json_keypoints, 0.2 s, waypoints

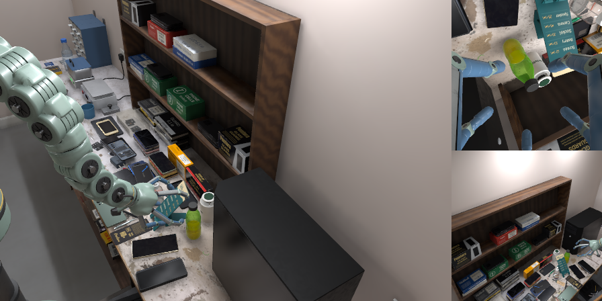R 572 -229 217, 66 17 -73, 70 21 69, 101, tips 0 -57 192, 54 -18 192, 33 46 191, -33 46 192, -54 -18 192. Camera 245 -970 1059, 46 65 -61, 83 -56 4
{"arm": {"points": [491.9, -249.4, 304.4, 529.2, -241.4, 175.4, 614.0, -216.4, 258.6], "thumb": [0.0, -57.3, 191.7], "index": [54.0, -17.5, 191.7], "middle": [33.5, 46.0, 191.4], "ring": [-33.1, 45.6, 191.7], "little": [-54.0, -17.5, 191.6]}}

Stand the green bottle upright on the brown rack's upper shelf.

{"arm": {"points": [491.6, -252.2, 299.5, 529.6, -241.5, 171.0, 614.1, -218.8, 255.2], "thumb": [0.0, -56.5, 191.6], "index": [54.2, -17.6, 191.8], "middle": [33.0, 46.5, 191.3], "ring": [-33.3, 45.2, 191.7], "little": [-54.1, -17.6, 191.7]}}
